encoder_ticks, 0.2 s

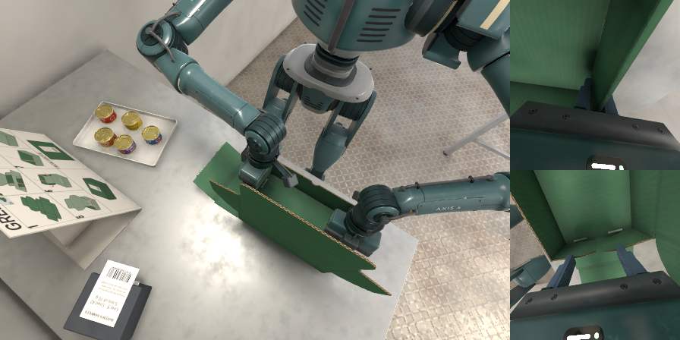R joints 67 21 -86 100 -112 89 -7, 403 -29 94, 0 0 -100, 100 -9 0, 76. L joints 67 52 -98 107 48 -64 64, 459 233 37, 33 4 -94, 8 99 7, 15. Torso joints 451. Base. Camera 646 51 670, -41 -15 -90, -47 88 6
2809,2283,1074,3181,773,3066,1974,76,2814,2635,927,3271,2590,1318,2773,15,451,0,0,2048

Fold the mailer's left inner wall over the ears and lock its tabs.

2807,2282,1071,3177,770,3064,1972,76,2793,2610,916,3242,2560,1316,2785,10,450,0,0,2048
